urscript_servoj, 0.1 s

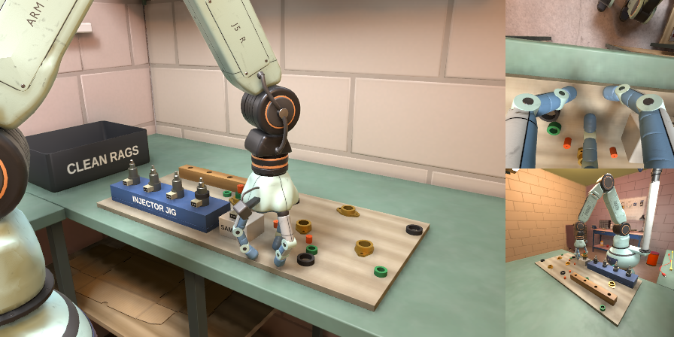R joints 11 19 126 4 28 -98, 359 -74 28, 0 1 -100, 12 99 1, 40, tips 0 -28 146, 24 14 146, -24 14 146. Torso joints 268. Base. Camera -40 -561 398, 57 76 -33, 79 -61 -2
servoj([0.1954, 0.3303, 2.1959, 0.0713, 0.4808, -1.7088])
rq_move(184)
set_thumb([0.000, -0.028, 0.146])
set_index([0.024, 0.014, 0.146])
set_middle([-0.024, 0.014, 0.146])
set_torso([0.268])
set_base([0.000, 0.000, 0.0000])

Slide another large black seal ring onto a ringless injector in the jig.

servoj([0.2042, 0.3219, 2.1801, 0.0714, 0.5050, -1.6732])
rq_move(183)
set_index([0.024, 0.015, 0.147])
set_middle([-0.025, 0.014, 0.146])
